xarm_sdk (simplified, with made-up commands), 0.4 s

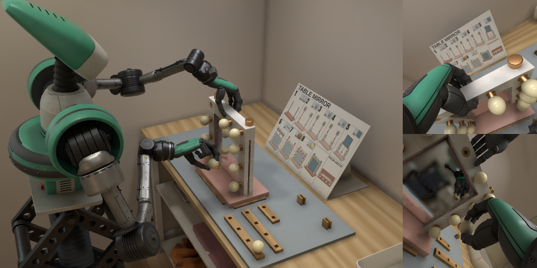R 442 -101 189, 61 -40 -68, 77 11 63, 26, tips 15 26 125, 24 67 125, 6 67 126, -10 42 56, -22 42 51. L 561 -1 301, 0 -19 -98, -100 0 0, 30, tips 16 -28 123, 20 -73 126, 4 -74 127, -12 -74 122, -27 -74 109. Base. Camera -106 -1275 1026, 35 80 -49, 91 -41 -2
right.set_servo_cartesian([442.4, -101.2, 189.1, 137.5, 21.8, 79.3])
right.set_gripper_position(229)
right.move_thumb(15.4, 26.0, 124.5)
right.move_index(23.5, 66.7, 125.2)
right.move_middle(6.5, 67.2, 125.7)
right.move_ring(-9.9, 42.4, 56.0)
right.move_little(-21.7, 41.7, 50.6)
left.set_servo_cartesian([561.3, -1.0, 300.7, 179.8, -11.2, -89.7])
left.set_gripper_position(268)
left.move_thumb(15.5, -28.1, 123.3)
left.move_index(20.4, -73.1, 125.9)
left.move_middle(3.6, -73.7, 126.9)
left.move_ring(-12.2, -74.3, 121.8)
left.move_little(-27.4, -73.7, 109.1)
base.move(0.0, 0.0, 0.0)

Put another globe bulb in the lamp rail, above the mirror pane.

right.set_servo_cartesian([459.2, -6.6, 244.9, 112.2, 21.2, 73.8])
right.set_gripper_position(101)
right.move_thumb(17.2, 49.7, 117.3)
right.move_index(22.7, 56.4, 122.4)
right.move_middle(5.4, 54.1, 120.7)
right.move_ring(-10.1, 42.7, 55.9)
right.move_little(-21.0, 40.9, 51.1)
left.set_servo_cartesian([562.1, -0.7, 300.1, 179.8, -11.2, -89.4])
left.set_gripper_position(136)
left.move_thumb(18.6, -56.0, 112.4)
left.move_index(19.8, -57.1, 122.0)
left.move_middle(3.9, -64.5, 124.5)
left.move_ring(-11.6, -71.2, 120.8)
left.move_little(-27.1, -72.5, 109.0)
